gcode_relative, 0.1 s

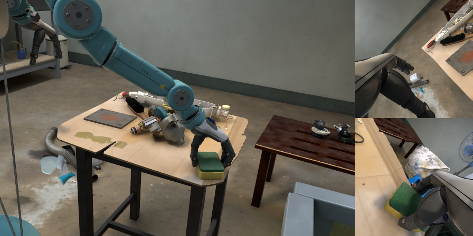R 275 -656 29, 0 0 -100, 48 -88 0, 60, tips 15 9 124, 21 83 126, 4 84 125. L 340 -65 212, 0 0 -100, -100 0 0, 96, tips 15 12 123, 21 -106 124, 4 -106 125. Camera -490 -828 479, 87 31 -39, 37 -93 8

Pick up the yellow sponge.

T1 G91 G1 X0.0 Y0.0 Z0.0 A0.0 B0.0 C0.0 S17.5
T1 M100 (thumb) 1.0 15.8 -4.0
T1 M100 (index) -1.0 -9.9 -2.0
T1 M100 (middle) 0.0 -6.8 -0.9
